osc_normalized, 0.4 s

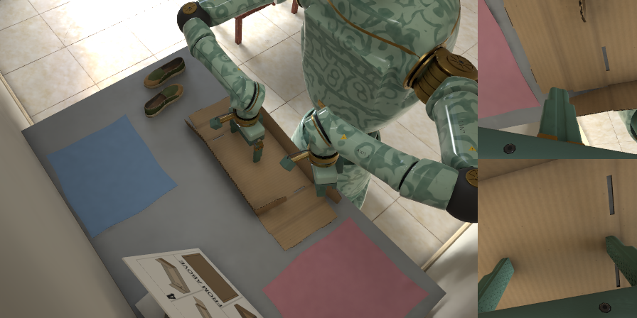R 434 -40 15, -1 0 -100, -8 -100 0, 110. L 399 219 84, 2 24 -97, -58 -79 -21, 0. Base. Camera 830 430 926, -33 -41 -85, -80 60 2

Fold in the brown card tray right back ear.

[0.000, 0.000, 0.000, 0.000, 0.000, 0.000, -1.00, -0.225, 0.003, -0.017, 0.098, -0.052, 0.416, 1.00, 0.000, 0.000, 0.000]
